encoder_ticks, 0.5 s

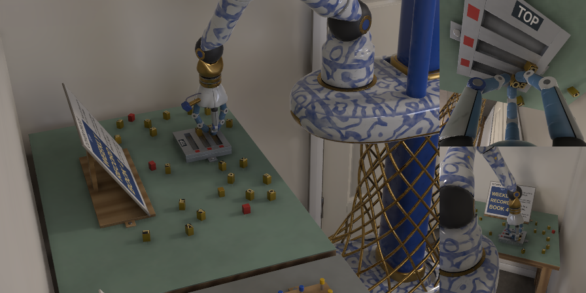R joints -23 47 -42 124 55 28 34, 416 -112 40, -2 -11 -99, -8 -99 12, 14, tips 0 -14 145, 15 5 146, -14 6 146. Torso joints 579. Base. Camera 915 1582 990, -25 -83 -50, -95 32 -5
1783,2584,1565,3463,2678,2371,2440,14,0,-14,145,15,5,146,-14,6,146,579,0,0,2048

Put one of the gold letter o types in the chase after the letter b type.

1781,2583,1563,3464,2677,2372,2441,18,0,-19,146,16,9,146,-16,9,146,579,0,0,2048
